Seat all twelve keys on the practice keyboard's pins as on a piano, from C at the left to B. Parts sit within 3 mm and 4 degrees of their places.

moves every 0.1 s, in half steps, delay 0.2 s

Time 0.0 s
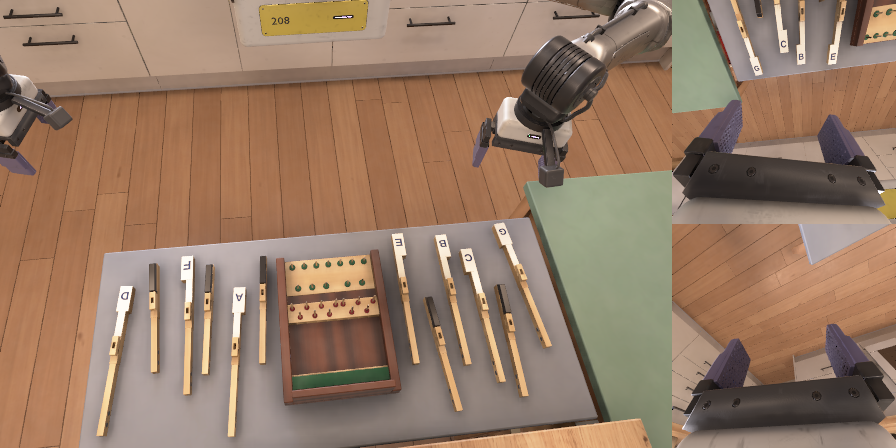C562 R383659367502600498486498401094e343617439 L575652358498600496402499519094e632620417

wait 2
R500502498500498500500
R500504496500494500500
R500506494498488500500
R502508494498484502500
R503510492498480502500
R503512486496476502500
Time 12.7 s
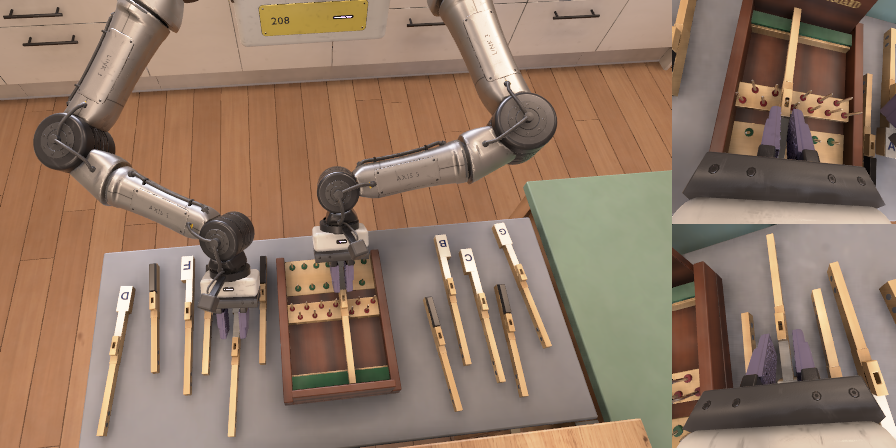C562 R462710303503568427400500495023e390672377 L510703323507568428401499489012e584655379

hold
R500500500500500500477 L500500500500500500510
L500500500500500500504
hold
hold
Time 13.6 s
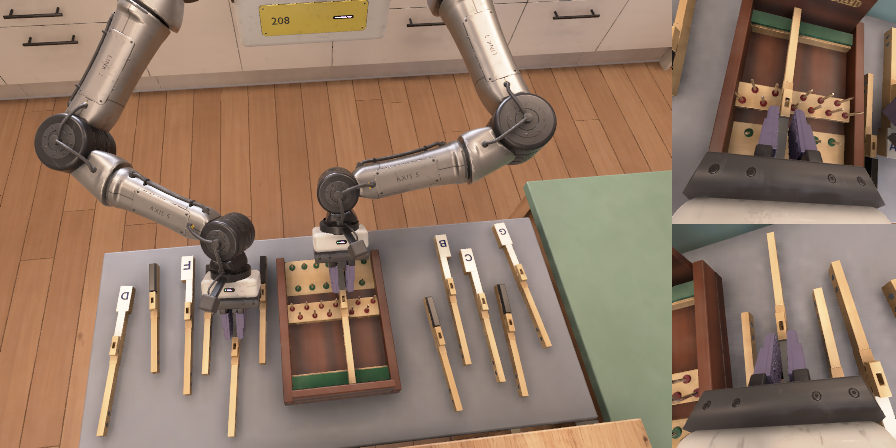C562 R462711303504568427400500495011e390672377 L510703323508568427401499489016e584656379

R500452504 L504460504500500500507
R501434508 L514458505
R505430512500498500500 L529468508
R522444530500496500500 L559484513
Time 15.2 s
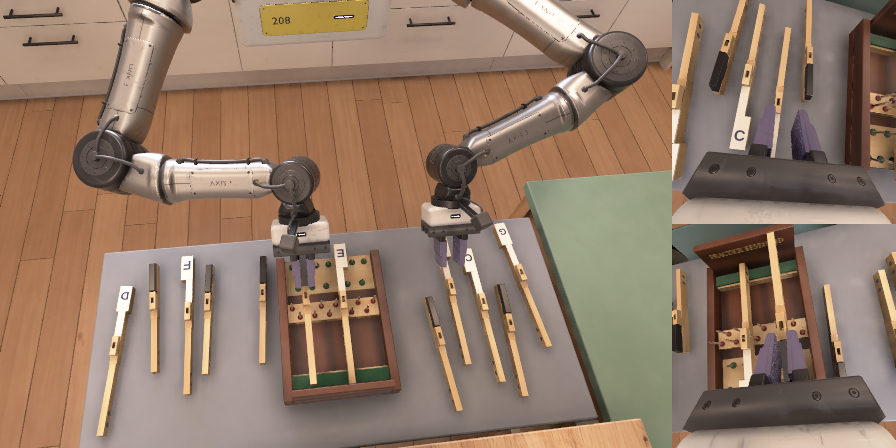C562 R493693321508568427401500488011e409670367 L562701335508568427401499488023e625648408

R500502500 L502506498
L500504500
hold
L500500500
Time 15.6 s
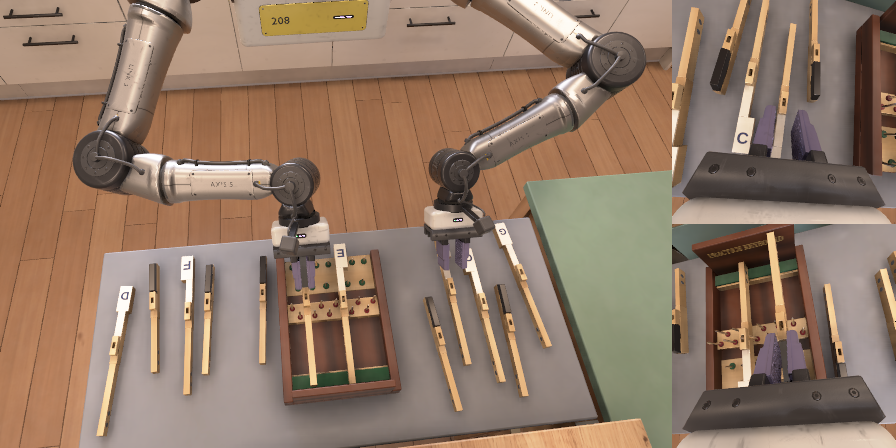C562 R493694321509568427401500488011e409671367 L563703335508568427401499488023e626649409

hold
hold
R500502500 L500504500
R498506500 L500508498
R498508500 L500510498
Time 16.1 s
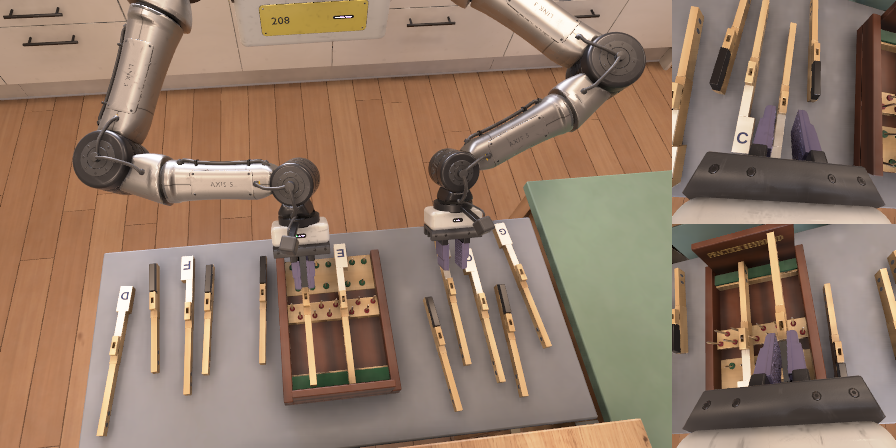C562 R493694321509568427401500488011e409671367 L563703335508568427401499488023e626649409

R500510500 L500510498
R500512500 L500510498
R500512500 L500510498498500498500
R500512500 L500510498
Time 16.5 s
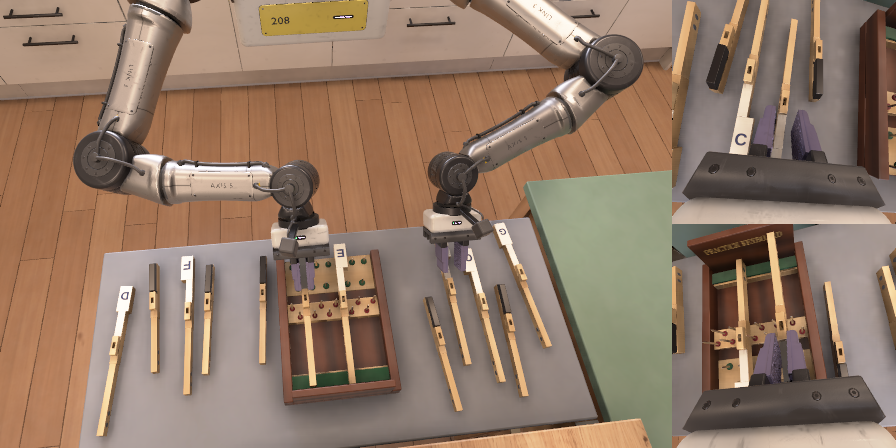C562 R493696321509568427401500488011e409672368 L563705334508568427401499488023e626650409

R500510500 L498510498500500500500
R500510500 L500508498
R500512500 L500508498
R500512500 L500510498
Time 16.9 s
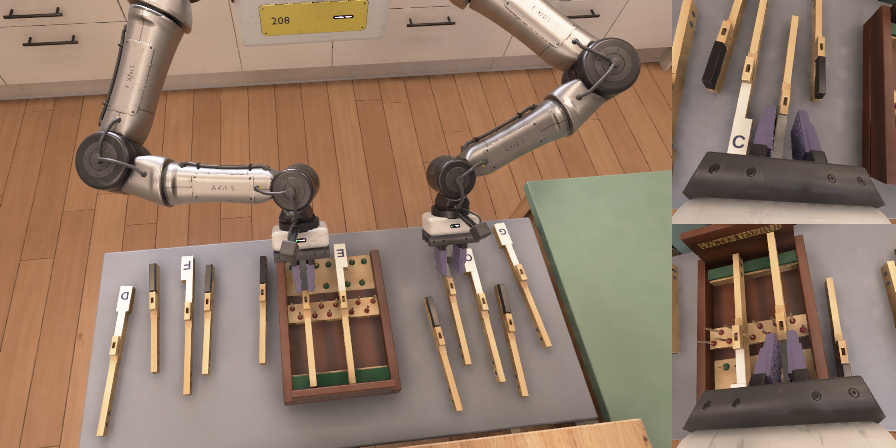C562 R493698321509568427401500488011e409673368 L563708334509568427401500488023e625651409

R500512500 L500510498
R500510500 L500508498
R500510500 L500508498
R498510500 L500508498
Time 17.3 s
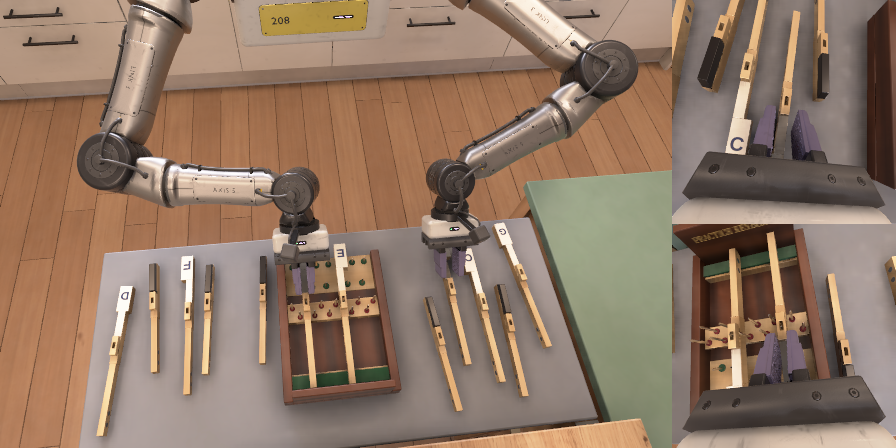C562 R493701321508568427401500488011e409674369 L563710334509568427401500488023e625652408

hold
R498502500 L500502500
hold
hold
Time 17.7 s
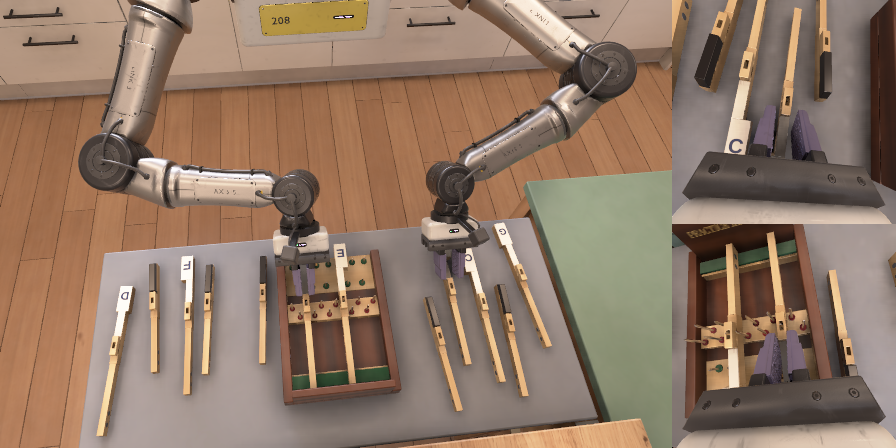C562 R493702321508568427401500489011e409675369 L563711333509568427401500488023e624653408

R500500500500500500510 L498500500500500500477
R500500500500500500505
hold
hold
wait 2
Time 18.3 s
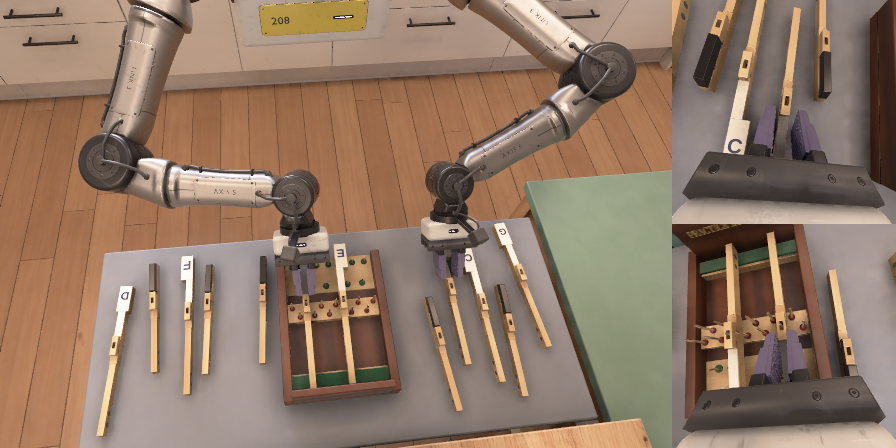C562 R493702321508568427401500489011e409675369 L563711333509568427401500488022e624653408

R500496500 L500496500
R500476502 L500476500
R496458506500500500507 L498454500
R484458505 L490440497
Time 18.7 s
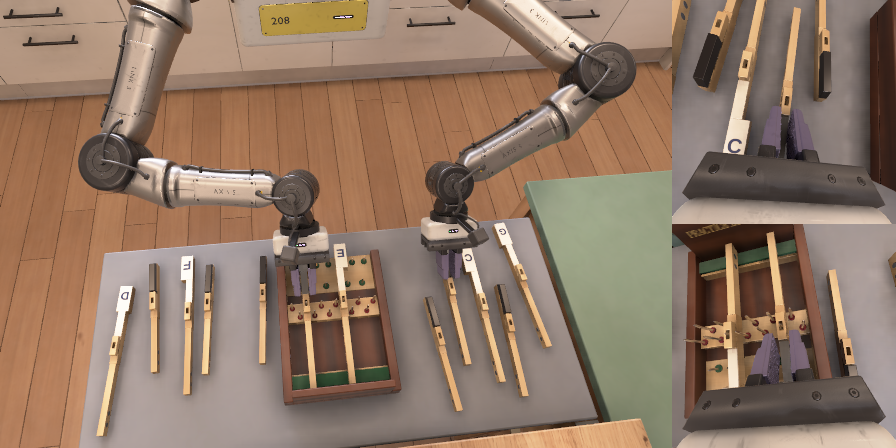C562 R493702321508568427401500489016e409675369 L563711333509568427401500488012e624653408

R466468503 L474438494
R438484501 L445450490
R412498501 L419468486e451488440
R397506504 L403478482e437498433
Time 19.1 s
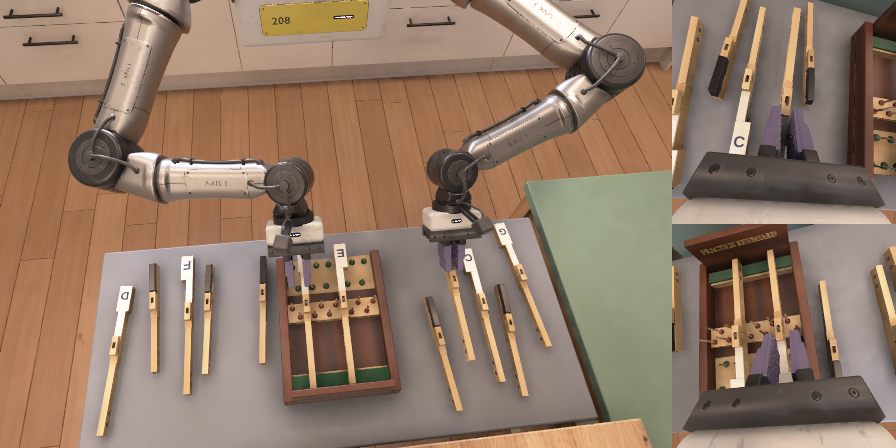C562 R490694322509568427401500489016e405671369 L560699333508568427401500488011e625648407

R395506508 L401478482e431500434
R399508510 L401484484
R401510510500498500500 L403488482
R399510510 L401494484
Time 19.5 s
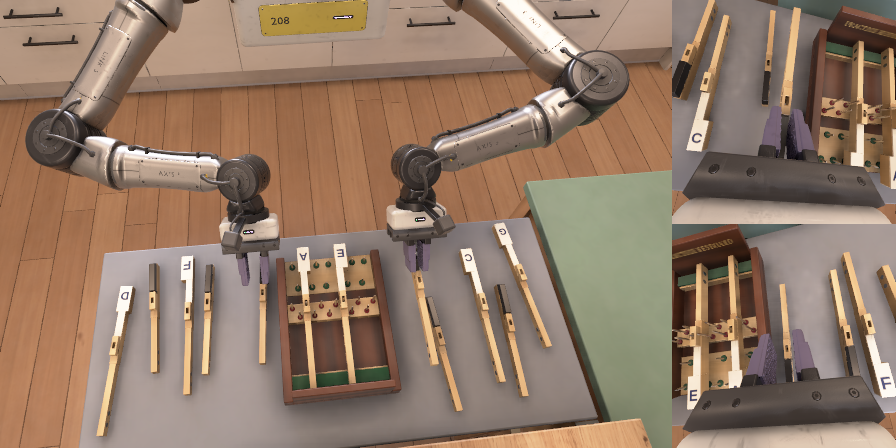C562 R469694323508568427401500489023e386667377 L541693329509568427401500488011e612647393

R399512510 L399498486
R415518507 L399500486
R438522503 L401500486
R464524499 L403498486
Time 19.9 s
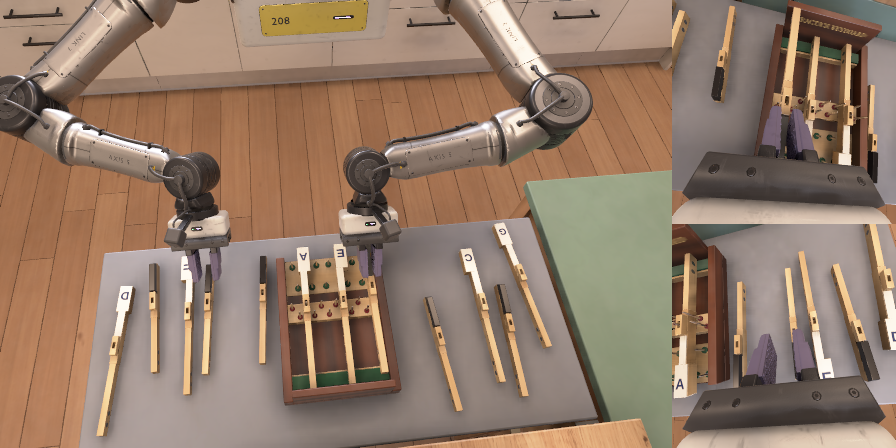C562 R447697325509568427401500488023e368662390 L519691325509568427401500488011e593648381

R484520497 L403498486
R494514498 L415500487
R498508498 L431502489
L456506493
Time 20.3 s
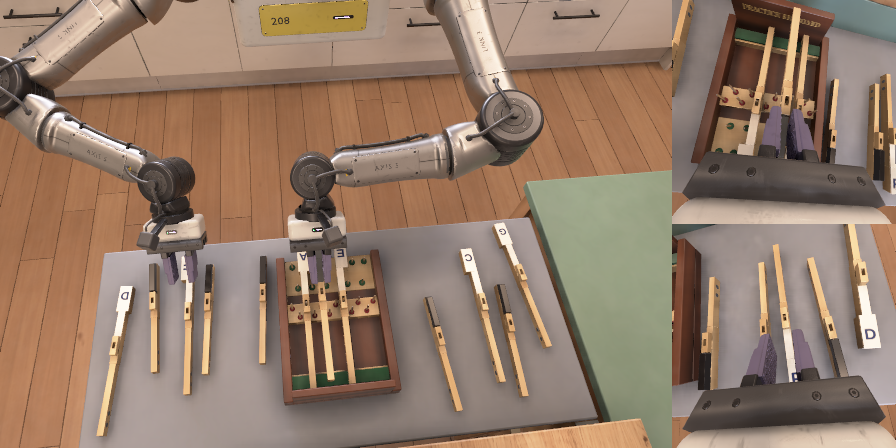C562 R438701325509568427401500488023e362660397 L498691322509568427401500488011e573650374

L480510496
L496510498
L500506498500502500500
L500504500
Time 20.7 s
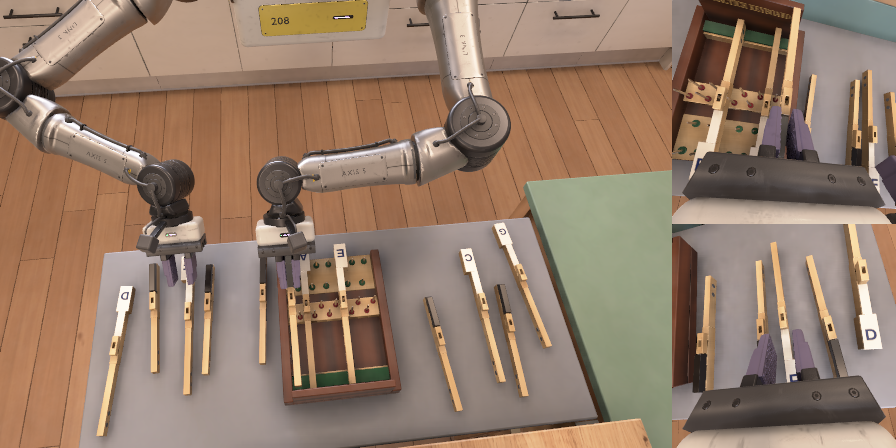C562 R437702325509568427401500488023e362660397 L487693320509568427401500488011e562652372

hold
L500502500
hold
hold
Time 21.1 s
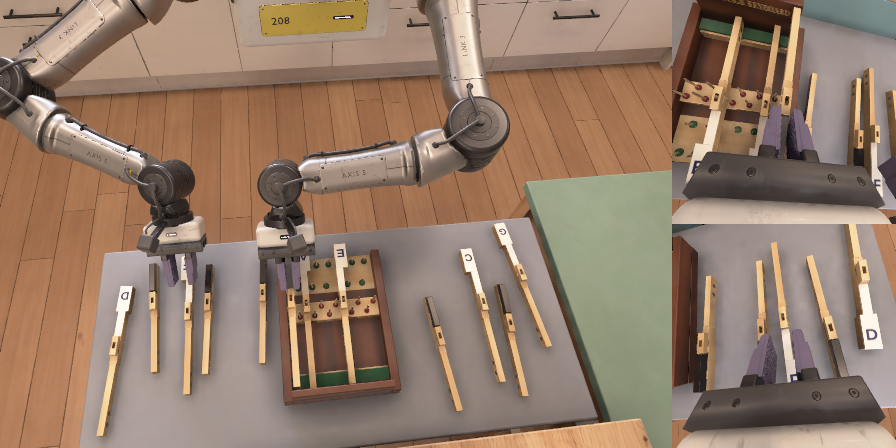C562 R438702325509568427401500488023e362660397 L487694320508568427401500489011e562652372

hold
R500502500
R500506498 L498502502
R500510498 L498506502
R500510498502500500500 L500510500
R500510498 L500512500
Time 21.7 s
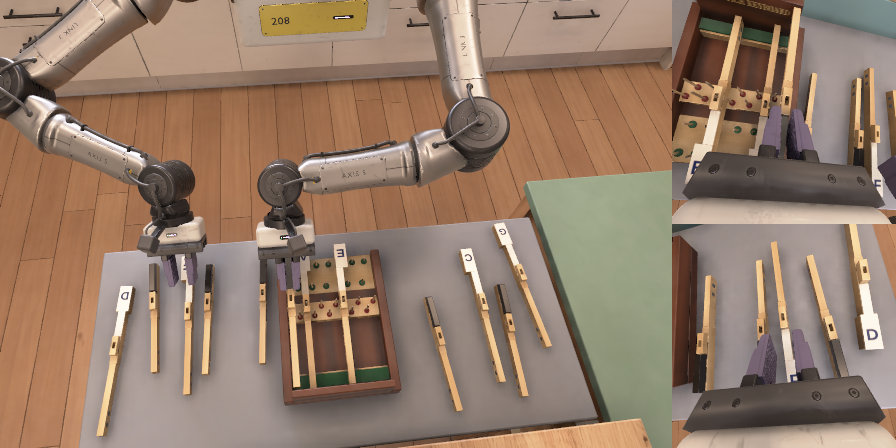C562 R438703325509568427401500488023e362661397 L487694320508568427401500489011e562652372

R502510496 L500510500
R502510498 L500510500
R500510498 L500510500
R500510498 L500512500
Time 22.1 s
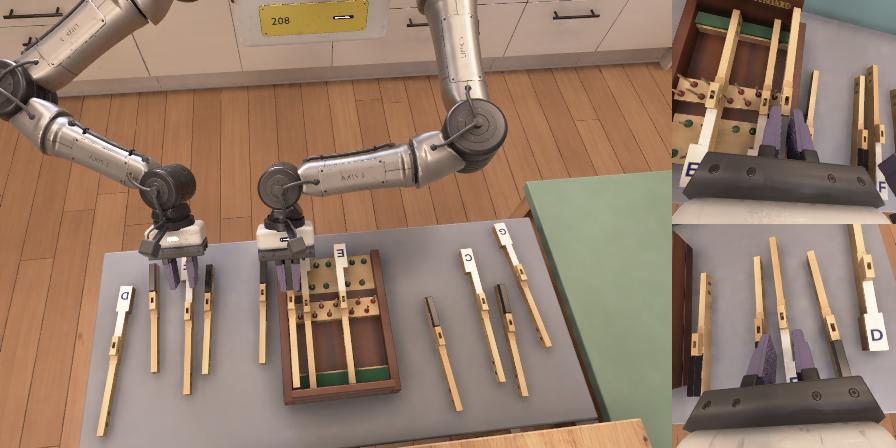C562 R438705324509569428401500488023e363661396 L487696320508568427401500489011e562654373

R500510498 L500512500
R500510498 L500512500
R500510498 L500512500
R500508498 L500512500
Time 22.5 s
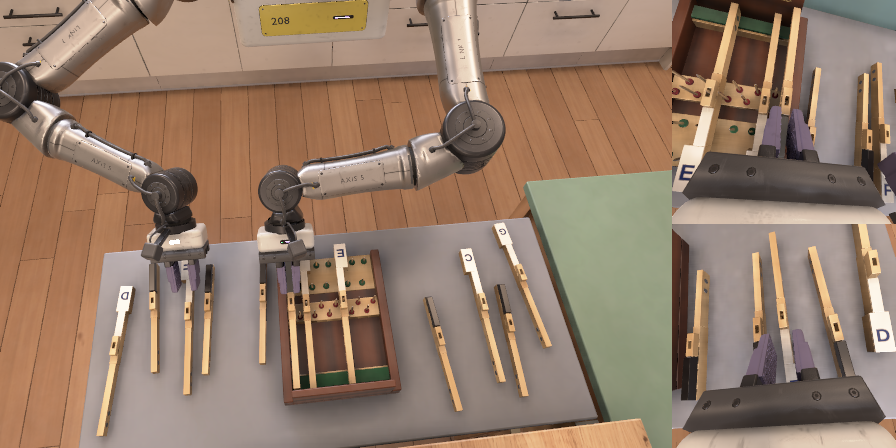C562 R438707324509569428401500488023e363662396 L487699320508568427401500489011e562655373

R500508496 L500510500
R500510496 L500510500
L500508500
R500502500
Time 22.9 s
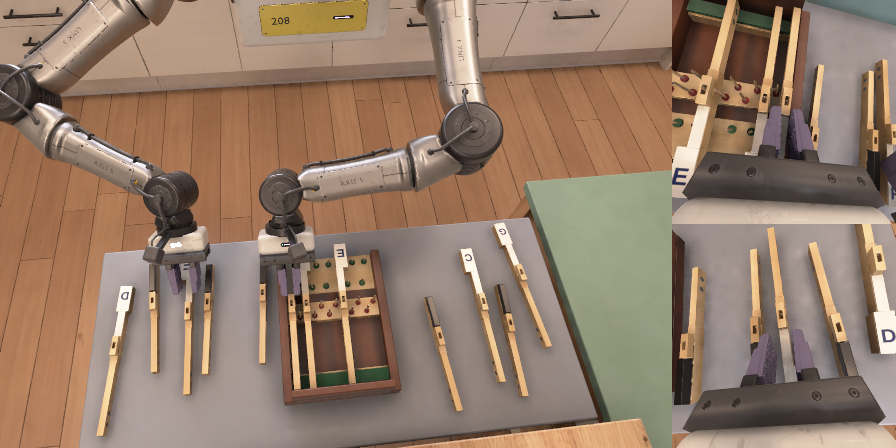C562 R438709323509569428401500488023e364663396 L487702320508568427401500489011e562656373

hold
hold
R500500500500500500477 L500500500500500500510
L500500500500500500505
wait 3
